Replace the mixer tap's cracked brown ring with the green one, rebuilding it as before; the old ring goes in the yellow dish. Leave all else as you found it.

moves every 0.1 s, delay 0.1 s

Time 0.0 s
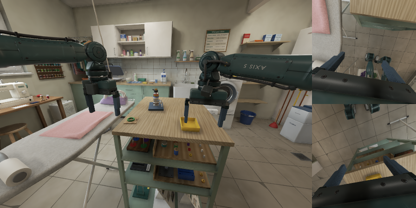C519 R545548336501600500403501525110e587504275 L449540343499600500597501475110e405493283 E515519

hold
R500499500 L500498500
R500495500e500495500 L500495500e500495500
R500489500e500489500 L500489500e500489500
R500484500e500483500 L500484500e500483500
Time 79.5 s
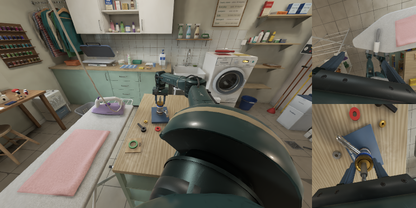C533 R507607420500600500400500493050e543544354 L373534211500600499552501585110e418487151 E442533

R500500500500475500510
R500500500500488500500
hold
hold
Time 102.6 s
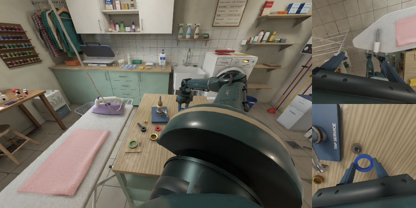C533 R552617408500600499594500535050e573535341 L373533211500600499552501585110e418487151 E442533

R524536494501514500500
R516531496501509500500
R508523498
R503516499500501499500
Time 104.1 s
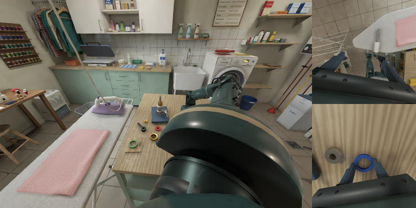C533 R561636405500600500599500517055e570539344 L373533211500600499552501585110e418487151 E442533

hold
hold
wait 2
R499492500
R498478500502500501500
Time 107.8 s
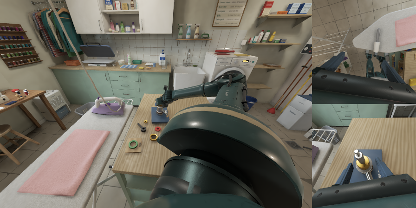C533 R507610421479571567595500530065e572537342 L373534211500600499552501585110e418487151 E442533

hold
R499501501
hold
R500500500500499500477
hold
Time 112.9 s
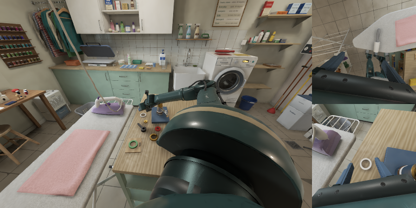C533 R475614415466572560587500549063e555545350 L373534211500600499552501585110e418487151 E442533

R526458495498506499500
R535466493498506499500
R542475492498506499500
R547483492498506500500
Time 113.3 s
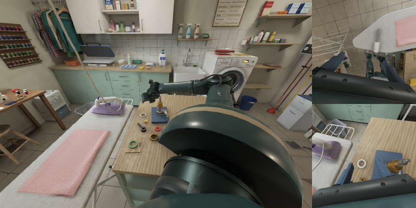C533 R485596413472574561591500541063e566539346 L373534211500600499552501585110e418487151 E442533

R547493491498506500500e529489478
R542503492499505499500
R533513494499503499500
R523521496499503499500
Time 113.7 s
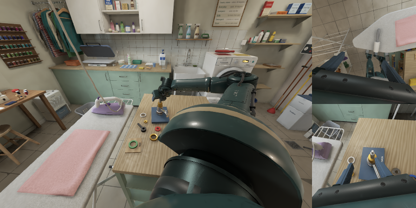C533 R506593410479576561594500533063e580533335 L373534211500600499552501585110e418487151 E442533

R513523497
R505519499
R502513500
hold
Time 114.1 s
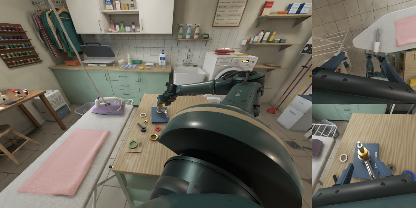C533 R511602409480576561595500531063e580533335 L373534211500600499552501585110e418487151 E442533

hold
hold
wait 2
R499499500
hold
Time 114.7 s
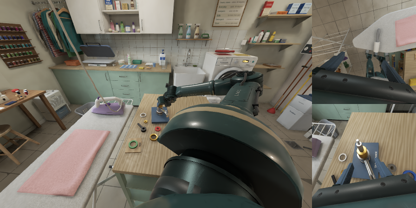C533 R511602409480577561595500531063e580533335 L373534211500600499552501585110e418487151 E442533

R499500500
hold
hold
R498509507
R496518515
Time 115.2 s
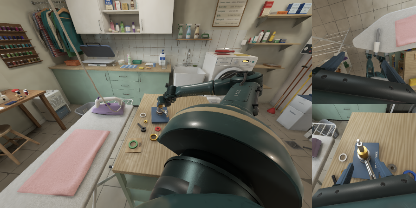C533 R511602409480576561595500531063e579533336 L373534211500600499552501585110e418487151 E442533

R494526521
R493528522500501500500
R494524519
R496518515
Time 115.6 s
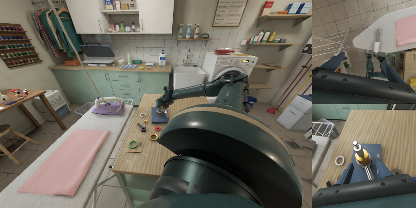C533 R508613417480577561595500531063e571538343 L373534211500600499552501585110e418487151 E442533

R497512511
R498509507
R499505503
hold
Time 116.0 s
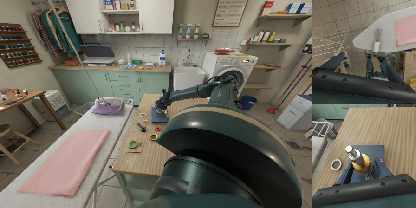C533 R507618422481577561595500530063e567540345 L373534211500600499552501585110e418487151 E442533

hold
R500500500500500500475
hold
hold
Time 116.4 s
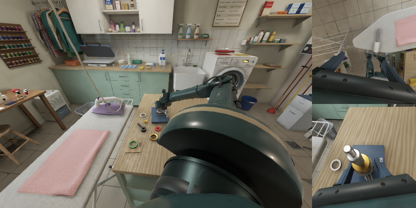C533 R507619422481577561595500530051e567540345 L373534211500600499552501585110e418487151 E442533

hold
hold
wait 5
R501500500
hold
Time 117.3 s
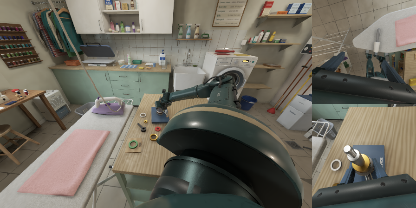C533 R507619422480577561595500530048e567540345 L373534211500600499552501585110e418487151 E442533

hold
R501491500
R501480500
R501463500
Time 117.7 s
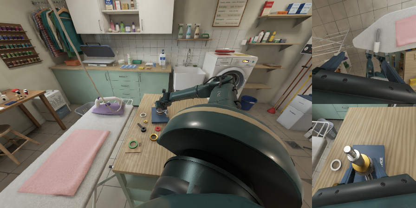C533 R507617421480577561595500531048e569539344 L373534210500600499552501585110e418487151 E442533

R501451500
R501445500500500500500
R501445500
R500449500e509501494
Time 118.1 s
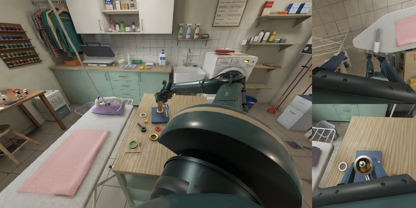C533 R507597422481577561595500530048e574535340 L373534211500600499552501585110e418487151 E442533

R499457498e505502496
R501473493497497500500
R505489485494492498500
R509508474490484496500
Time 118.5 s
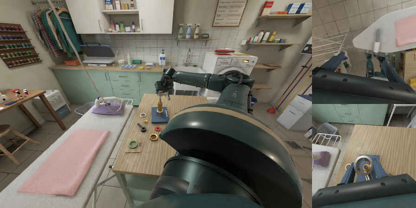C533 R508582420479579558594500534048e577535338 L373534211500600499552501585110e418487151 E442533

R511522464487477494500
R512531460487472493500
R511534460490468493500
R511536460494465496500
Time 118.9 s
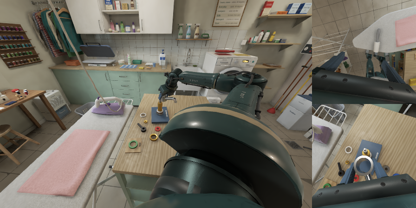C533 R512592405470589535577500564048e583533332 L373534211500600499552501585110e418487151 E442533

R512537461498464500500e515501483
R513537464502465505500e516509482
R512536467504467511500
R512537472504471515500
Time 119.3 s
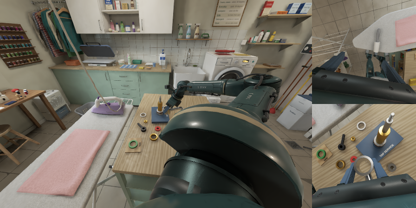C533 R518607389454588515535503593048e589536325 L373534211500600499552501585110e418487151 E442533

R511538476504475517500
R508536482503479517500e503537492
R506534488501484516500e496539499
R503528493500489511500
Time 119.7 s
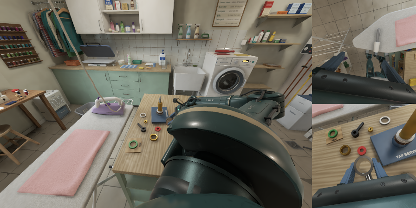C533 R522623380431572499502503600048e591551322 L373534210500600499552501585110e418487151 E442533

R501520497
R500512499501499500500
R500508500
R501505500
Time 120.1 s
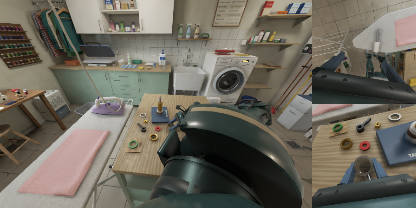C533 R522631379426567494495503600048e589555323 L373534211500600499552501585110e418487151 E442533

hold
hold
R500500500500500500500
hold
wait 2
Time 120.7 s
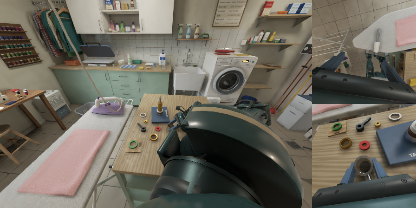C533 R522631379426567495495502600048e589555323 L373534211500600499552501585110e418487151 E442533

hold
hold
hold
hold
R500500500500500500516
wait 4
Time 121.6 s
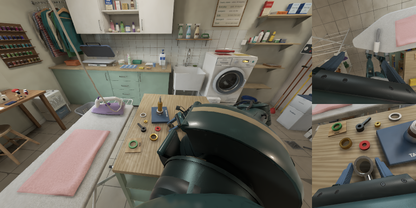C533 R522631379426567495495502600064e589555323 L373534211500600499552501585110e418487151 E442533

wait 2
R508494500
R518486501500500499500
R524480502
R523478502500500500503
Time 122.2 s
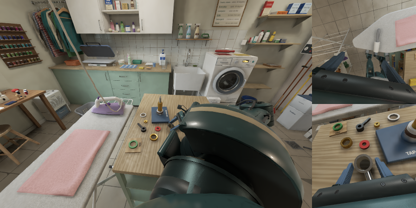C533 R527628379427568495495502600064e591553320 L373534211500600499552501585110e418487151 E442533

R515480507499506491500
R503483512498515478500
R492486515497520472500e494453515 Le500500500
R487489514496523473500e485460521
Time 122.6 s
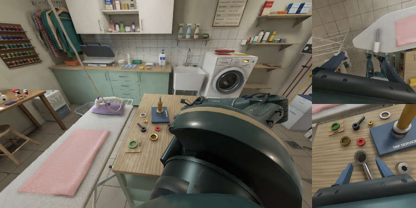C533 R531620383442581502510504599067e591538322 L373534211500600499552501585110e418487151 E442533

R486492514494524474500e478472527
R485493514491528477500e474487530
R484493516489534479500e470502533
R483492518490540484500
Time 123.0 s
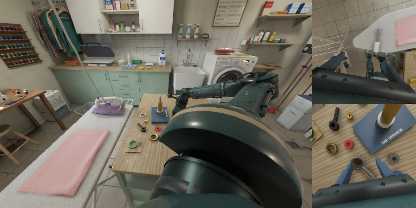C533 R525616389478597508547503588067e581532334 L373534211500600499552501585110e418487151 E442533

R481492519493545490500
R480492519500547498500
R480493519509546503500
R481493517518542504500
